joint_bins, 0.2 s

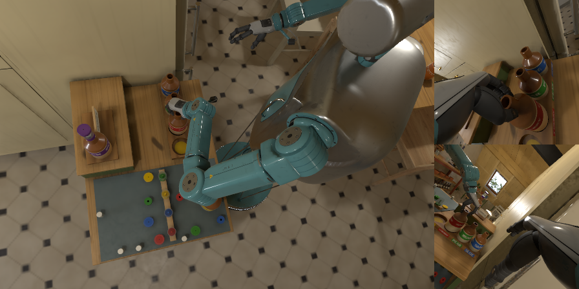R joints -2 71 -36 125 35 -7 16, 355 -201 311, 33 34 -88, 62 63 48, 96, tips 15 -12 123, 21 106 124, 4 106 125. L joints 33 37 -73 104 6 -68 74, 415 159 174, 0 2 -100, -100 -2 0, 25, tips 16 -26 124, 25 -64 125, 7 -66 126. Torso joints 527. Base. Camera 165 535 1194, 4 -33 -94, -83 -54 15

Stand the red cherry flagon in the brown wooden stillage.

128 128 128 128 128 128 128 255 128 128 128 128 128 128 128 128 128 125 125 126 118 123 136 130 25 128 128 128 128 128 128 128 128 128 128 128 128 128
